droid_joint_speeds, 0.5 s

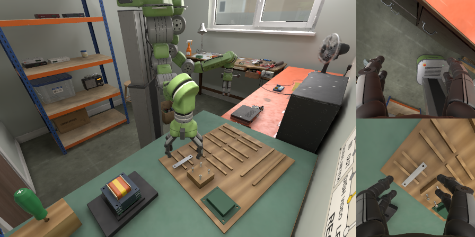R joints 65 -11 72 53 118 150 47, 263 -583 936, 0 1 -100, 100 10 0, 91, tips 19 -54 147, 18 53 147, -18 53 147, -18 -53 147. L joints 8 -19 53 73 52 -138 134, 450 251 846, 0 0 -100, 0 -100 0, 126, tips 18 74 147, 18 -74 147, -18 -74 147, -18 74 147. Torso joints 729. Base. Camera 349 -1036 1378, -19 82 -54, 98 21 -3

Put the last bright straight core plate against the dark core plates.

[-0.02, 0.01, 0.13, -0.24, 0.15, -0.20, -1.04, 0.18, 0.000, -0.003, 0.000, 0.000, 0.003, 0.000, 0.000, 0.003, 0.000, 0.000, -0.003, 0.000, 0.00, 0.00, 0.00, 0.00, 0.00, 0.00, 0.00, 0.00, 0.000, 0.000, 0.000, 0.000, 0.000, 0.000, 0.000, 0.000, 0.000, 0.000, 0.000, 0.000, 0.000, 0.000, 0.000, 0.000]
